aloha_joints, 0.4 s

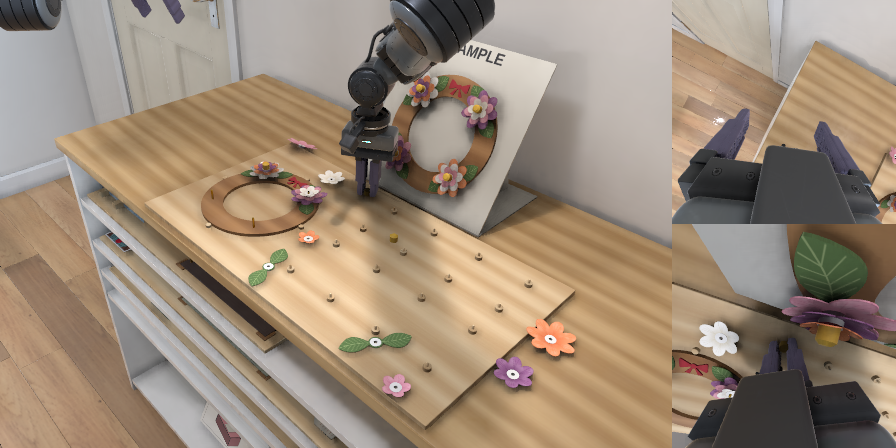R joints 15 40 -52 84 -56 -44 87, 335 -259 26, 0 0 -100, 23 -97 0, 13. L joints 5 2 30 99 -53 -75 24, 508 380 222, 45 0 -89, 0 -100 0, 94. Torso joints 786. Base. Camera -539 -684 612, 72 40 -57, 49 -87 0
[0.093, 0.029, 0.517, 1.729, -0.921, -1.311, 0.427, 1.00, 0.269, 0.691, -0.912, 1.459, -0.973, -0.776, 1.519, 0.14, 0.786, 0.000, 0.000, 0.000]

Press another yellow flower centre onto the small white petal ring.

[0.093, 0.029, 0.516, 1.729, -0.921, -1.311, 0.427, 1.00, 0.267, 0.707, -0.889, 1.510, -1.029, -0.790, 1.567, 0.10, 0.786, 0.000, 0.000, 0.000]
